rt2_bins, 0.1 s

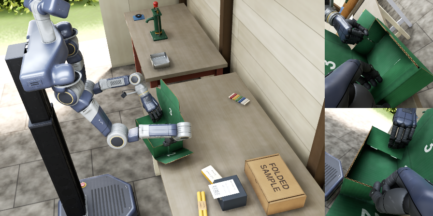R 472 -214 53, -19 1 -98, -4 100 2, 0, tips 35 65 102, 21 42 63, 5 40 64, -10 38 59, -22 38 55. L 440 23 68, 21 4 -98, -20 98 0, 44, tips 15 -18 124, 21 -76 125, 4 -76 125, -12 -76 122, -28 -79 109. Base. Camera 257 -1456 1314, 13 77 -62, 97 -22 -8

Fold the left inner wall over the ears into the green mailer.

0 128 128 128 128 128 128 255 128 128 128 128 128 128 128 128 128 128 128 128 128 128 128 128 129 124 128 128 128 154 128 127 128 128 124 128 128 129 128 128 129 128 128 129 128 128 128 128
